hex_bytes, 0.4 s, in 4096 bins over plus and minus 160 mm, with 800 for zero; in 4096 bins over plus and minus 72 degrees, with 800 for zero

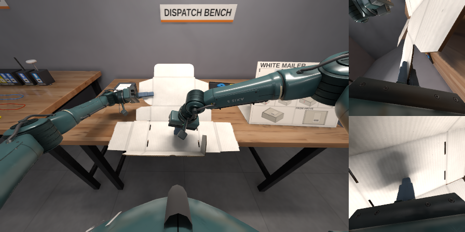R 9 395 359, -28 93 24, -96 -28 -4, 0. L -116 295 522, 99 -4 13, -6 72 69, 3. Base. Head 1 40. Camera 1200, 0 64 77, 100 0 0

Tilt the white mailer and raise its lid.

8137D486B79D81E858FFF8EF79B7E084A7F596AE29800800800800800
